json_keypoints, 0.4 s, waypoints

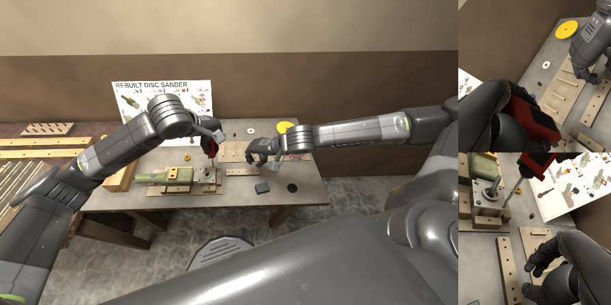R 357 -221 113, 0 0 -100, 82 57 1, 13, tips 15 33 125, 24 61 126, 7 61 125, -9 41 66, -21 39 59. L 401 -72 226, 0 0 -100, -70 71 0, 36, tips 15 -21 124, 20 -71 126, 4 -72 126, -12 -70 121, -28 -67 109. Base. Head -17 53. Camera 65 -24 641, 56 -18 -81, -30 -95 0
{"right": {"points": [356.5, -221.7, 232.5, 343.4, -230.6, 112.4, 370.3, -211.7, 112.6], "thumb": [15.0, 33.0, 124.7], "index": [23.7, 60.7, 126.0], "middle": [6.8, 61.1, 125.4], "ring": [-9.5, 40.8, 66.0], "little": [-21.4, 39.0, 59.5]}, "left": {"points": [400.4, -71.0, 346.2, 381.0, -51.7, 226.0, 420.3, -91.4, 226.3], "thumb": [14.8, -20.6, 124.2], "index": [20.4, -71.5, 125.8], "middle": [3.9, -71.5, 125.7], "ring": [-12.5, -69.7, 120.7], "little": [-27.7, -67.2, 109.0]}, "base": [0.0, 0.0, 0.000], "head": [-0.304, 0.933]}

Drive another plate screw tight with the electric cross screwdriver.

{"right": {"points": [356.5, -221.5, 232.4, 343.3, -230.5, 112.4, 370.6, -211.4, 112.5], "thumb": [15.0, 33.1, 124.7], "index": [23.7, 61.3, 126.0], "ring": [-9.5, 40.8, 66.1], "little": [-21.2, 39.0, 59.3]}, "left": {"points": [400.4, -70.4, 340.3, 386.5, -56.2, 220.2, 414.7, -85.3, 220.4], "thumb": [15.4, -56.7, 111.2], "index": [20.1, -50.9, 120.5], "middle": [3.4, -61.6, 122.6], "ring": [-11.8, -63.5, 119.4], "little": [-27.6, -67.2, 109.0]}, "base": [0.0, 0.1, 0.000]}
